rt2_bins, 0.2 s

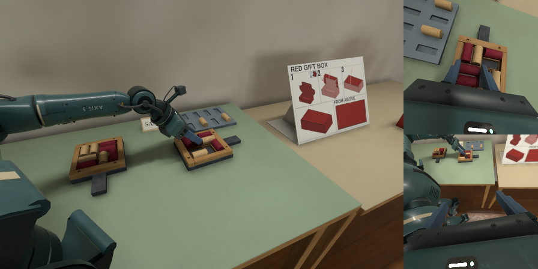R 249 -283 1215, 35 70 -62, 92 -37 10, 110. L 506 355 900, 59 -35 -73, -51 -86 0, 45. Base. Head 34 34. Camera 102 50 1246, 68 47 -56, 57 -82 0

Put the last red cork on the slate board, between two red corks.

0 128 128 128 128 128 128 0 128 128 128 128 128 128 116 128 128 128 128 128
